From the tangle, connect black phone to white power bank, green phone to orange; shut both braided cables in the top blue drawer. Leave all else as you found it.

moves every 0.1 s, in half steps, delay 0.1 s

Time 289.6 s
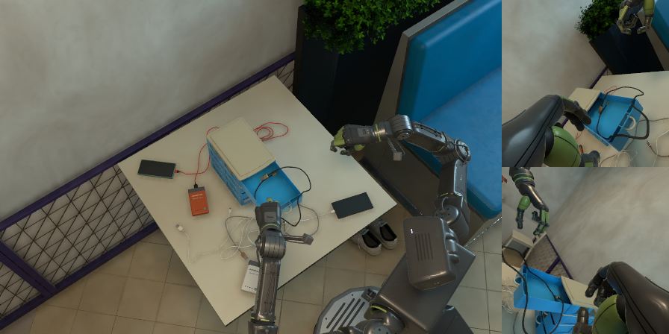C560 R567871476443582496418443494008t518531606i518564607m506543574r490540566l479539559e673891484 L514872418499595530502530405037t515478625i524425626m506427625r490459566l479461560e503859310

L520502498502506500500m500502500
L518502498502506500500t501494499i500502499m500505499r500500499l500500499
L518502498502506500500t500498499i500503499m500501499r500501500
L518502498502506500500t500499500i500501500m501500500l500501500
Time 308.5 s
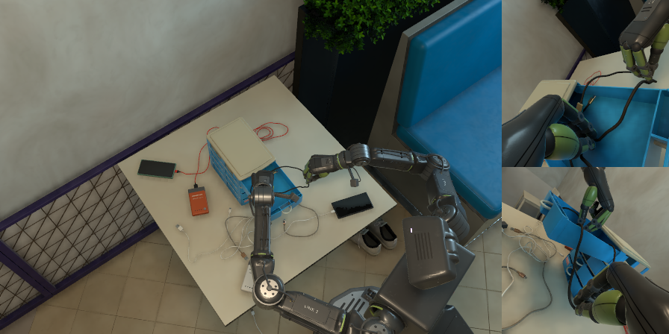C560 R549924479466594500406466500000t515542626i525551626m506550627r490540566l479539559e660910481 L509907462495599512490511401000t514460626i524450625m506449627r490457556l478458551e506868357

Rt501515495i498494498m499492496r500500497l500500497
Rt501516495i498493498m499492496l501500497
Rr500500497
Ri498492497r500500497l501501498
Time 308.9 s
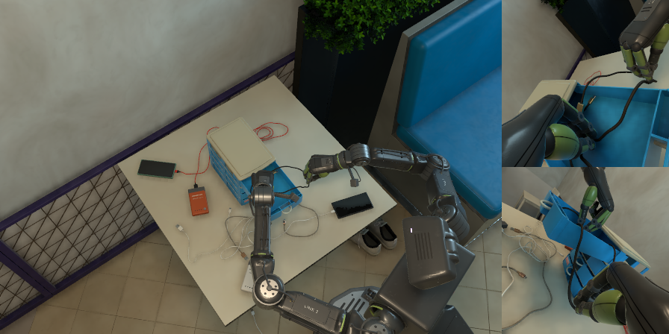C560 R549924479466594500406466500000t516544625i524550626m506549627r490540564l479539557e660910481 L509907462495599512490511401000t514460626i524450625m506449627r490457556l478458551e506868357

Rl501500498
Rr500500497l500500498
Rt500515495r500500497l500500498
hold
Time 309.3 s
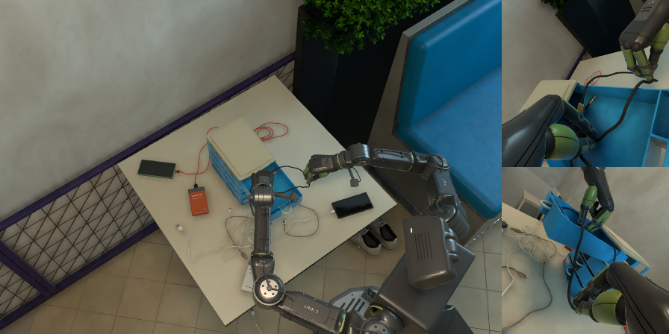C560 R549924479466594500406466500000t516543625i525549625m507549626r490540561l479539555e660910481 L509907462495599512490511401000t514460626i524450625m506449627r490457556l478458551e506868357

R504494498t500509497i498498499m499498497r500501500
R506492498t499493499i500509501m500511499r500500502l500500503
R508492498t499480499i499521500m501522500r500501505l500499503
R510492498t499481499i500520500m500521500
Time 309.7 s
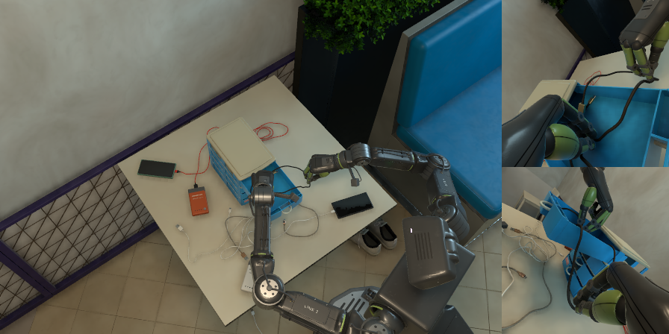C560 R549924479466594500406466500000t516544625i525551626m507550626r490540559l479540553e661909481 L509907462495599512490511401000t514460626i524450625m506449627r490457556l478458551e506868357

R510492498t499482500i499516500m499515500r500500504l500500502
R508492498i499507500l500500502
R508492496r500500502
R510492496l500500502
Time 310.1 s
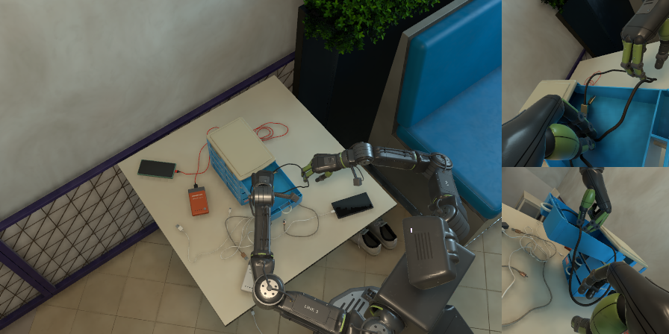C560 R551923480466594500406466500035t515523625i524572626m507572626r491540565l479539557e662908481 L509907462495599512490511401000t514460626i524450625m506449627r490457556l478458551e507868357

R510492498
R508492498
R506494498
hold
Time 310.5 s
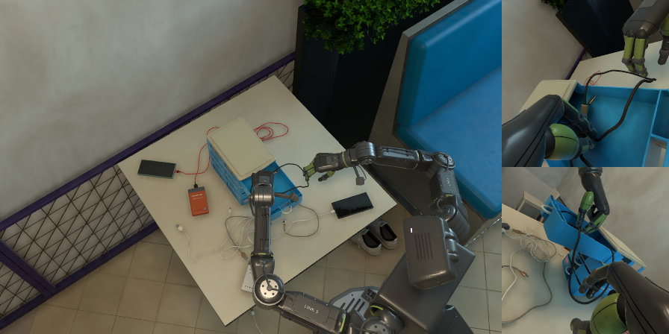C560 R553921479466594500406466500037t515521625i524573626m506573625r491540566l478539559e664907481 L509907462495599512490511401000t514460626i524450625m506449627r490457556l478458551e506868357

hold
hold
R488498498
R478500498
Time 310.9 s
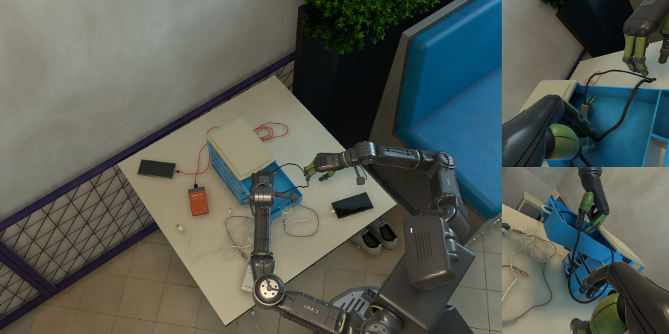C560 R553921480466594500406466500037t515521625i524573626m506573625r491540566l478539559e665907481 L509907462495599512490511401000t514460626i524450625m506449627r490457556l478458551e506868357

R476506496
R484514496
R490518498
R492520498
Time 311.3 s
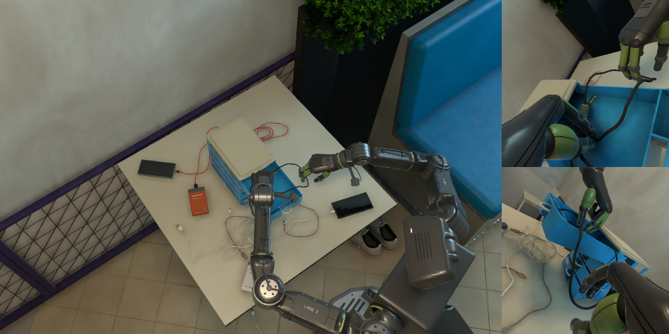C560 R549924480466594500406466500037t515521625i524573626m506573625r491540566l478539559e660909481 L509907462495599512490511401000t514460626i524450625m506449627r490457556l478458551e506868357

hold
R498502496
hold
Rt500507500i500493500m500495500
hold
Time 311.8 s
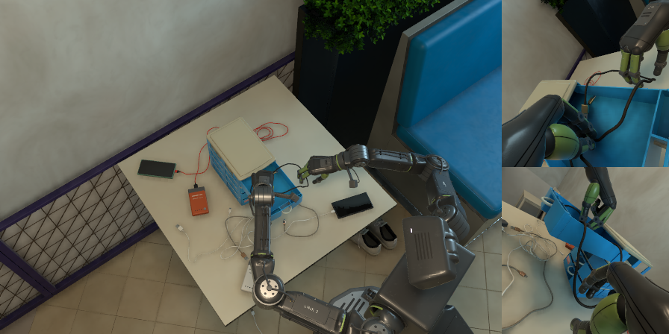C560 R548926479466594500406466500037t515521625i524573626m506573625r491540566l478539559e660911480 L509907462495599512490511401000t514460626i524450625m506449627r490457556l478458551e507868357

Ri500493500m500495500
Rt500506500i500493500m500494500
Rt500505500i500493500m500495500
Rt500505500i500493500m500494500
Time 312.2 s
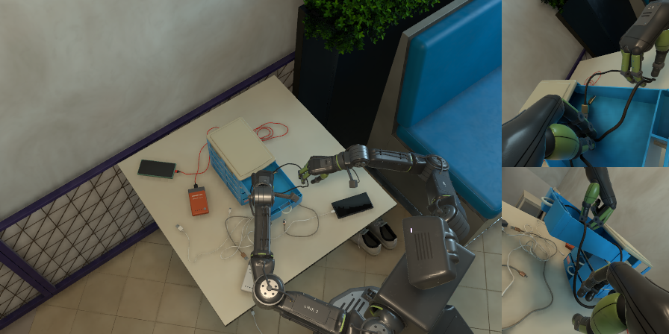C560 R548926479466594500406466500023t515528625i524565626m506567626r491540566l478539559e660911480 L509907462495599512490511401000t514460626i524450625m506449627r490457556l478458551e507868357

Rt500506500i500492500m500494500
Rt500506500i500493500m500494500
Rt500506500i500492499m500494500
Rt500506500i500492499m500494500
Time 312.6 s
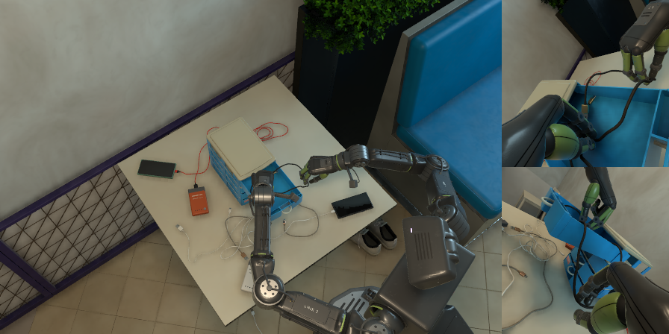C560 R548926479466594500406466500008t515535625i524556626m506559626r491540566l478539559e660910480 L509907462495599512490511401000t514460626i524450625m506449627r490457556l478458551e507868357

Rt500506499i500493498m500494499
Rt500508499m500494499
Rt500507499m500494499
Rt500503499i499499500m500494499
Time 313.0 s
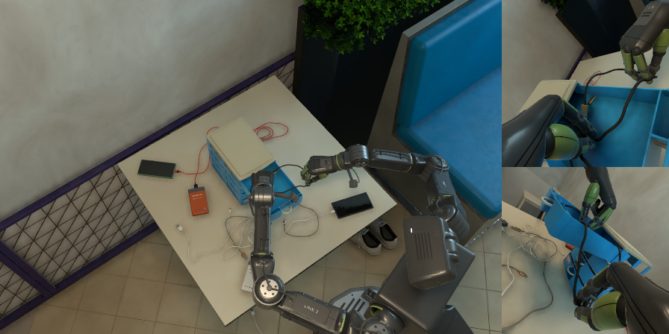C560 R548926479466594500406466500000t515538625i525550626m507554626r491540566l478539559e659910480 L509907462495599512490511401000t514460626i524450625m506449627r490457556l478458551e507868357

Rm499493499
Rt500509497i498497499m499496498
Rt501515496i498494498m499495497r499500498l501500498
Rt501518494i498493497m499494496r500500497
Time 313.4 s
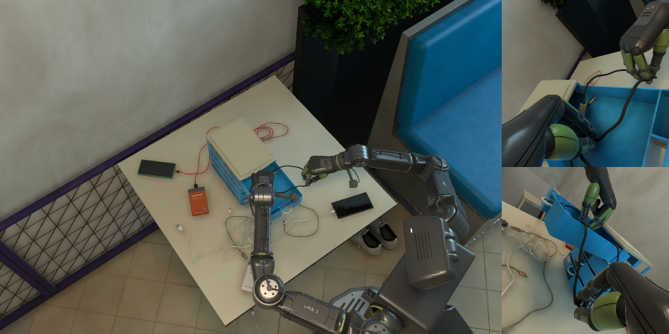C560 R548926479466594500406466500000t515537626i525551626m507551627r491540566l478539559e659910480 L509907462495599512490511401000t514460626i524450625m506449627r490457556l478458551e506868357

Rl501501497
Rr500500497
Rr500500497l501500498
Rl500500498
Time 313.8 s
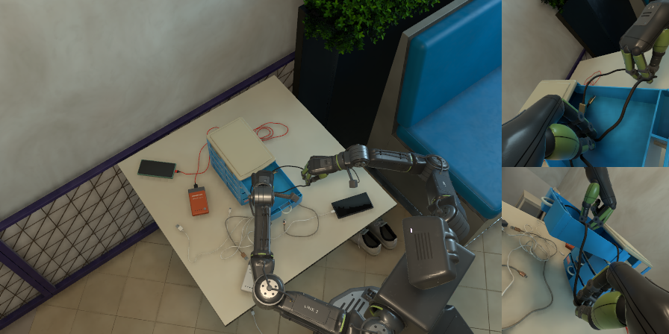C560 R548926479466594500406466500000t515540625i525549625m506552626r490540563l479540557e659910480 L509907462495599512490511401000t514460626i524450625m506449627r490457556l478458551e506868357

Rr500500497l500500498
Rl500500498
Rr500500497l500501498
R500490498l500501498 Lt502486496i498503499m500505497r500500501l500500501
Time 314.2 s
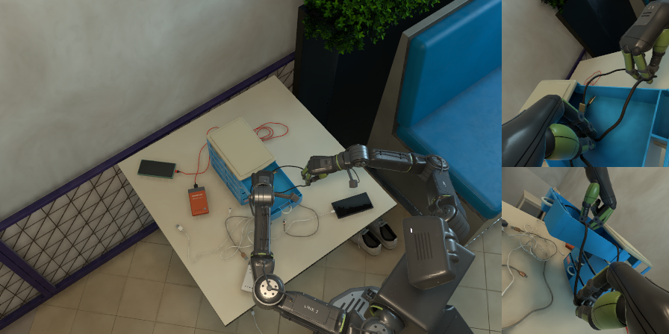C560 R548926479466594500406466500000t514540625i525550625m506552626r490540560l479540554e659910480 L509907462495599512490511401000t514460626i524450625m506449627r490457556l478458551e506868357

R502478500r500501498 Lt501501499i500492501m501493499r500501504l501502502
R502468500l500501499 L500496496t501517499i500480501m500481499r500502508l501502505
R502464500r499501499l500501499 Lt501524499i500478500m500476499r500502505l501502508
R500462500r499501499 Lt500526498i499480498m500477499l500501506
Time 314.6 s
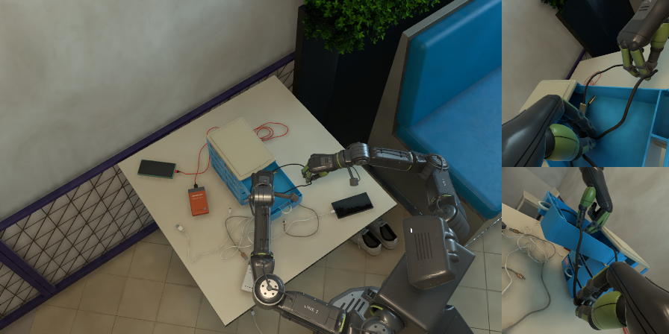C560 R548923480466594500406466500000t514540625i525550625m506552626r491541557l479541552e659909481 L509907462495599512490511401003t515461625i524442626m506443625r490458559l479460553e506868357

R500464500 L500496498t500517498i499489499m500489500r500500502
R500464498r500502499 Lt500510498i500496499m500497500l500500502
R502464498 Lt500503500r500500502
R500464498 Lt500497501i500501500m500501500r500500502
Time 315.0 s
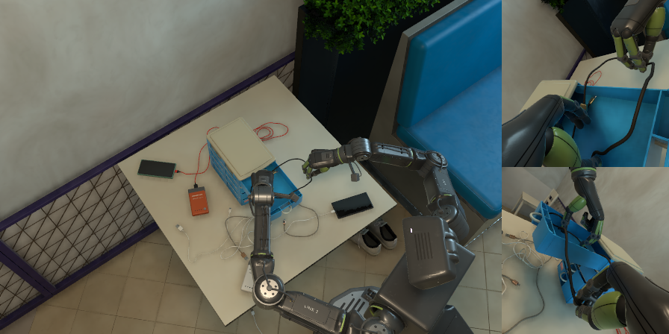C560 R548915480466594500406466500000t514540625i525550625m506551626r490542556l478542551e657907482 L509906462495599512490511401049t515487623i523423625m506422625r490459563l479461559e507868357

R500468498500500498500 L500496496t500495501m500501500
R498468498 Lr500500502
R496468496500500498500 L500494498
R494470496500500496500 L502488498
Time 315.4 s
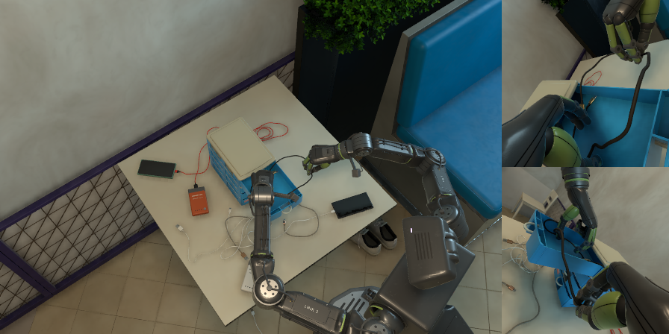C560 R548908480467594501406467500000t514540625i525550625m506551626r490543556l478542551e655904484 L509906462495599512490511401045t515484624i523424625m506423625r490459565l479461560e506868357

R494470496500500496500 L502478498t500499500
R494470496500500496500 L500470496
R494470496500500496500 L500466496e504480502
R494470496500500496500 L500462498
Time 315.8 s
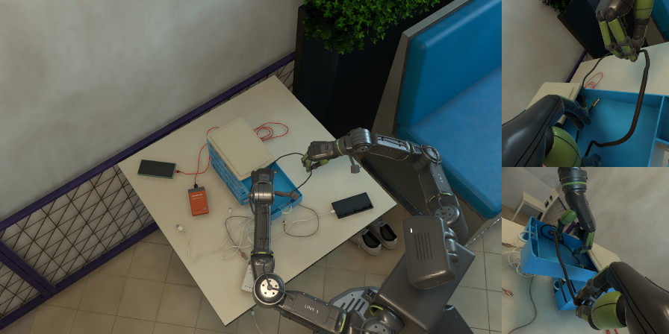C560 R547903480469595500405469500000t514540625i525550625m506551626r490543556l478542551e650901485 L509902462495599512490511401044t515483624i523424625m506424625r490459566l479461560e507866357

R494470496500500496500 L500460498
R496474496500500496500 L502460498
L502462498
L500470496
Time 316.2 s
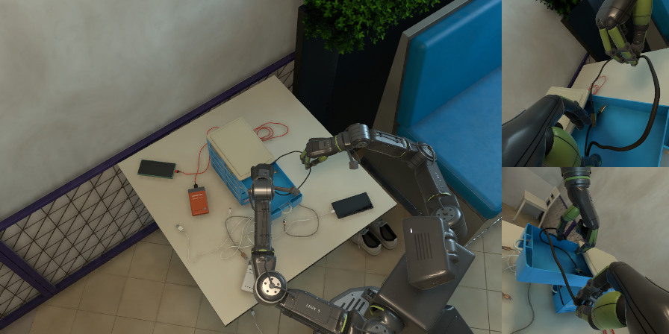C560 R546897480472596500404472500000t514540625i525550625m506551626r490543556l478542551e645898486 L509895462495599512490511401044t515483624i523424625m506424625r490459566l479461560e508862358

hold
hold
hold
L500498498
hold
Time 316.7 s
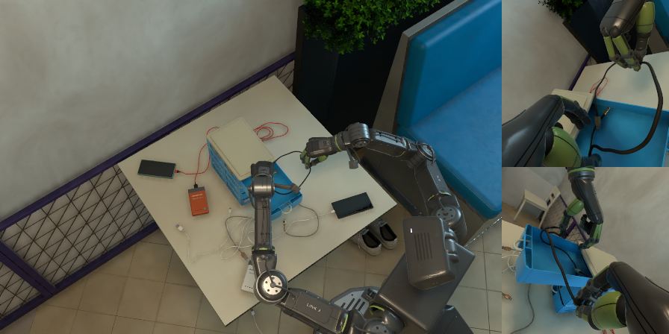C560 R546897480473596500404473500000t514540625i525550625m506551626r490543556l478542551e645898486 L509891462495599512490511401044t515483624i523424625m506424625r490459566l479461560e508860358

R500498498
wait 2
R500498498
hold
L502502496
L502518496498498500500
L502536496496498500500
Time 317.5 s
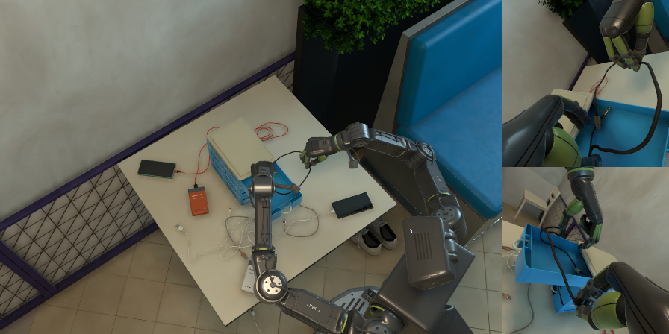C560 R546897480472596500404472500000t514540625i525550625m506551626r490543556l478542551e645898486 L509892462495599512490511401044t515483624i523424625m506424625r490459566l479461560e508860358

L504544498494498500500
L504544496494498500500e500512506
L506540494492498500500e502506508
L508532492488498500500
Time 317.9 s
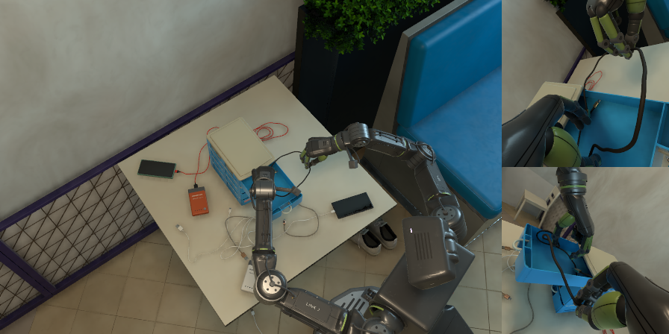C560 R546897480472596500404472500000t514540625i525550625m506551626r490543556l478542551e645898486 L510901462495600507492506401044t515483624i523424625m506424625r490459566l479461560e508863359

L516520488480500500500
L520506484476500502500
L522496484474500502500
L518490486474500502500
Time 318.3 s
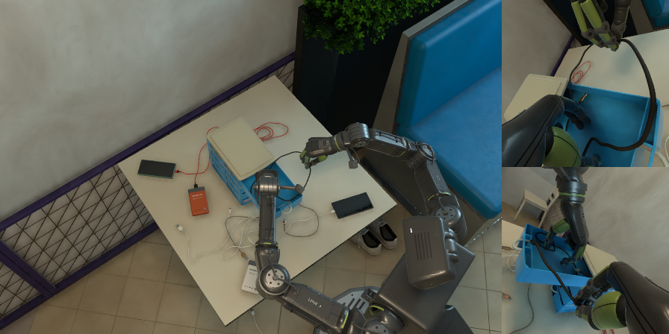C560 R546897480473596500404473500000t514540625i525550625m506551626r490543556l478542551e645898486 L513906459495600494492494400044t515483624i523424625m506424625r490459566l479461560e510862363

L512482490478500502500
L506474494482500502500
L504468496484500500500
L504464498488500500500
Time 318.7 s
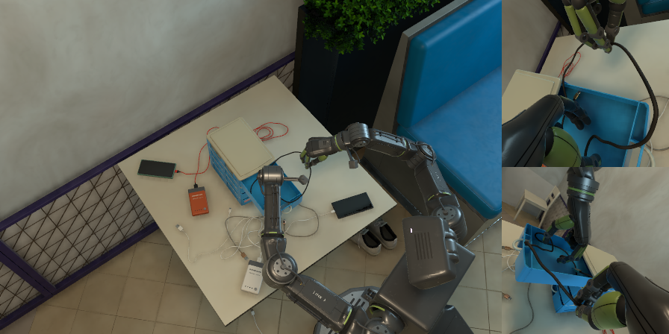C560 R546897480473596500404473501000t514540625i525550625m506551626r490543556l478542551e645898486 L515903457493597478493477403044t515483624i523424625m506424625r490459566l479461560e515858369

L502460498492500500500
L500454496
L500450496
L500454496
